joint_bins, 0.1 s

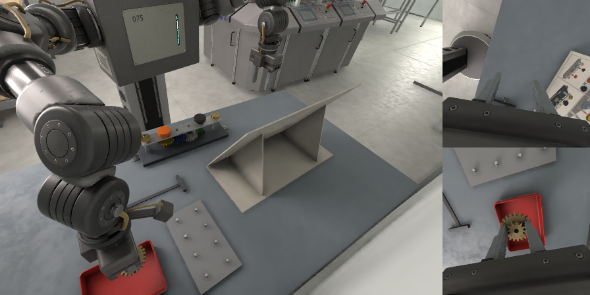R joints 109 26 -132 55 -71 33 -142, 653 -397 949, 1 0 -100, 98 -18 1, 33. L joints 126 38 -116 132 -69 19 90, 409 252 994, 0 0 -100, 100 -1 0, 56. Torso joints 681. Base. Camera 857 -380 1401, -49 50 -71, 66 75 6

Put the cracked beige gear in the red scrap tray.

130 131 130 134 128 124 130 52 129 128 129 131 128 128 131 129 128 128 128 128
